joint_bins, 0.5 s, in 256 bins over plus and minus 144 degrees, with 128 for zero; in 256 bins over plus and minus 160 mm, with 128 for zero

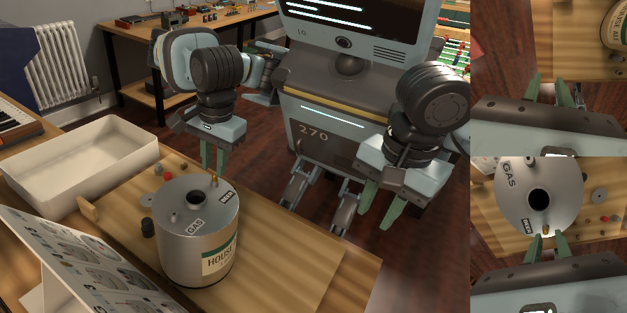R joints 142 29 -88 93 -71 101 -115, 510 -124 1041, 1 -1 -100, 1 -100 1, 26. L joints 151 39 -92 100 -65 102 -132, 476 184 1076, 0 0 -100, -27 -96 0, 30. Torso joints 342. Base. Camera 889 169 1432, -67 -43 -61, -57 82 5

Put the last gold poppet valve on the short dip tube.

126 143 127 144 126 126 128 61 128 128 128 128 128 128 128 69 127 128 128 128
